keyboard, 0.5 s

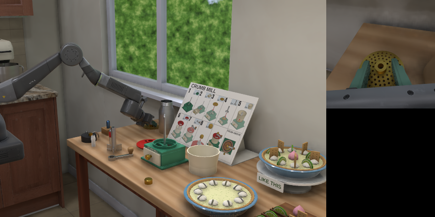R -66 620 1958, 44 56 70, 84 0 -54, 40. Base. Camera 1500, 0 26 96, 100 0 0

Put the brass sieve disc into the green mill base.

> x40
